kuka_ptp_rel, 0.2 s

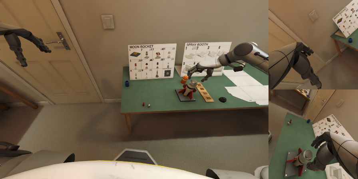R joints 45 76 -33 103 106 -68 -35, 615 -369 185, 1 0 -100, 41 91 0, 63, tips 12 11 134, 26 89 135, 7 91 135, -11 45 67. L joints 9 85 31 128 87 -95 38, 470 481 383, 0 0 -100, -100 0 0, 104, tips 9 10 133, 25 -112 135, 7 -113 135, -11 -113 131. Torso joints 637. Base. Camera 131 7 593, 65 6 -76, 9 -100 0

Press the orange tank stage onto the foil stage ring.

R: PTP_REL {A1 3.78, A2 -2.63, A3 -0.77, A4 -5.57, A5 -1.14, A6 -2.48, A7 0.32}
R: GRIP(60.7)
R: SET_ring({ring_x 0.0, ring_y -0.6, ring_z 1.4})
L: PTP_REL {A1 0.07, A2 0.07, A3 -0.18, A4 -0.06, A5 -0.02, A6 0.10, A7 0.00}
